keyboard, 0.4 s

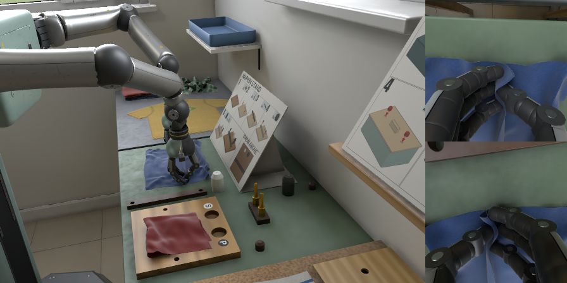R -132 645 1095, -1 100 0, -98 0 -20, 4, tips 0 -12 143, 23 1 145, 0 10 146, -23 -3 145. L -172 644 1321, 0 100 0, 98 0 20, 0, tips 0 10 144, 23 -1 145, 0 -7 146, -23 3 145. Base. Camera 662, -2 43 90, 100 6 0

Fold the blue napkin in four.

R> r20 x4 L> r19 thumb 0 -1 0 index 0 1 0
